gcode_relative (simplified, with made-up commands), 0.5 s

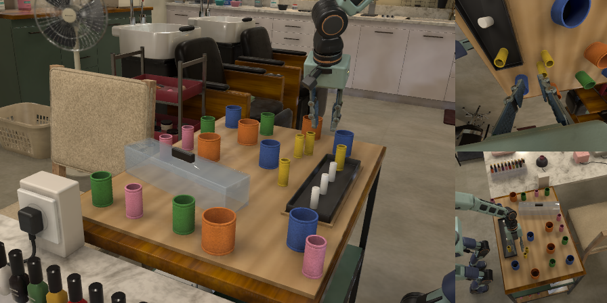R 459 -166 117, 2 -39 -92, 100 5 0, 35. Base. Camera 231 885 443, 40 -84 -37, -90 -44 4

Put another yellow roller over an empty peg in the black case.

G91 G1 X31.4 Y-22.4 Z-3.1 A2.3 B0.1 C-12.2 S40.1
